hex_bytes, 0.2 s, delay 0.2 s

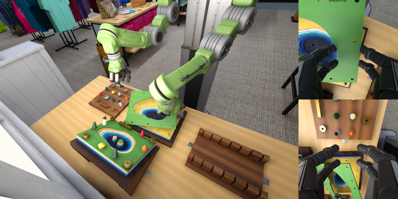R -195 449 590, 0 100 0, 49 0 87, 36, tips 18 -26 147, 18 26 147, -18 26 147, -18 -26 146. L 59 513 408, 16 92 35, 97 -7 -24, 43, tips 18 29 146, 18 -30 146, -18 -30 146, -18 29 146. Base. Camera 622, -7 71 70, 100 10 0

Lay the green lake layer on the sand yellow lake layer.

800800800800800800B798008008008008008008008008008008008007C18168047F76FC8B1C78800800800800800800800800800800800800800800800
